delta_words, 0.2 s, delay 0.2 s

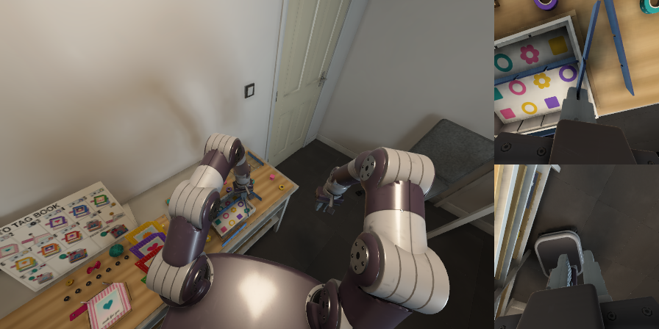R 331 690 359, 0 100 0, 98 0 -21, 20. L -21 786 475, 0 100 1, 97 -1 25, 2. Base. Camera 1711, 0 74 67, 100 0 0

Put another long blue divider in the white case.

R right 0 tipaway 0 L left 8 down 1 near 11 ccw 18 close 2
